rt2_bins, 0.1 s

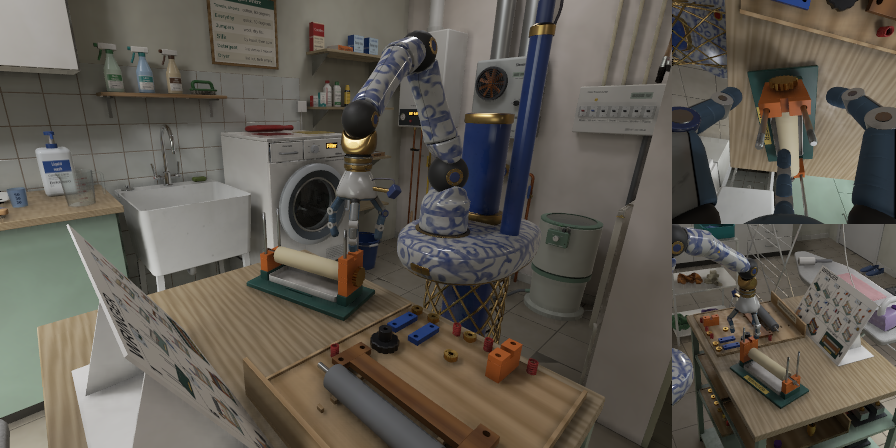R 451 5 174, 2 0 -100, 93 -37 2, 96, tips 0 -56 147, 49 28 147, -48 28 147. Base. Camera 1005 517 444, -66 -69 -30, -72 69 1

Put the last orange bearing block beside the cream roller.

0 127 145 137 128 127 125 83 128 128 128 128 128 128 128 128 128 128 128 128
